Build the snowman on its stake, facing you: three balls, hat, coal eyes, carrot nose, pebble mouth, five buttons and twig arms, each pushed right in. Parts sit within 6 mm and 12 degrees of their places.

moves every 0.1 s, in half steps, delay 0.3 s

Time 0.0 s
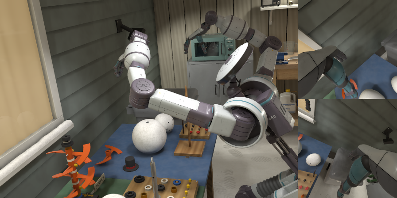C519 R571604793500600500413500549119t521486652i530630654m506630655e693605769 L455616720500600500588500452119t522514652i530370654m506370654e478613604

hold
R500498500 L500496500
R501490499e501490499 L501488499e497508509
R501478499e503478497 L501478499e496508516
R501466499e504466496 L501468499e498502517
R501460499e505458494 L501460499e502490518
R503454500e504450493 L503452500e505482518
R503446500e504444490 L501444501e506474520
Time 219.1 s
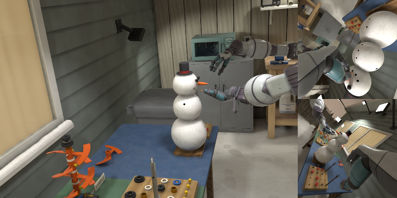C519 R605641783446583483445450433078t521509653i530607654m506607654e756627814 L566640667412475541476451416001t521457653i524428655m509444578e633588525

L494498500499502499500
L490498502499504499500
L487498502499504499500
L486498500499504499500
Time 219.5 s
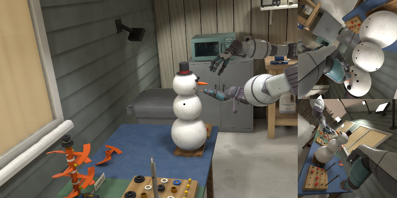C519 R605641784446583483445450433078t521509653i530607654m506607654e756627815 L566640667412475541475451417000t521457653i524428655m509444578e633588525

L487498502
L489500500499504499500
L489500503
L489498503
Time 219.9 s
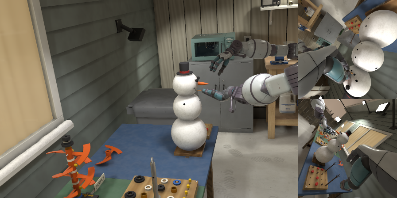C519 R605641784446583483445450433078t521509653i530607654m506607654e756627815 L563639668413476543473450418001t521457653i524428655m509444578e633588525

L490498505
L489500503
L487500505
L487500505
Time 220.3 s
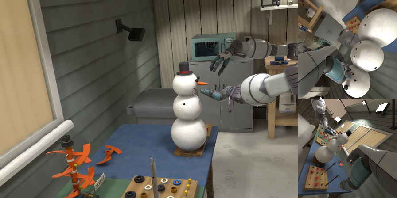C519 R605641784446583483445450433078t521509653i530607654m506607654e756627815 L561639669414477545471450418000t521457653i524428655m509444578e633588525

L492500503
hold
hold
hold
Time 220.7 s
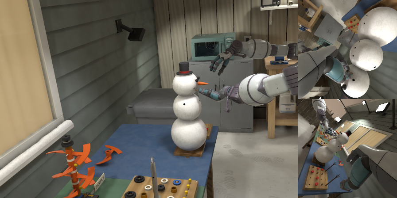C519 R605641784446583483445450433078t521509653i530607654m506607654e756627815 L559639669414477545471450418000t521457653i524428655m509444578e632589526

L493500502
L489500503
L485498505
L486498506t501494498i501506498
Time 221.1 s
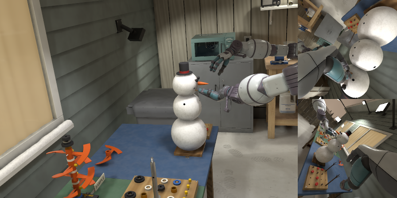C519 R605641784446583483445450433078t521509653i530607654m506607654e756627815 L559639669414477545471450418000t521457653i524428655m509444578e632589526

L490500505t500498499i500502499
Lt500501500i500499500
hold
Lt501501500i500499500
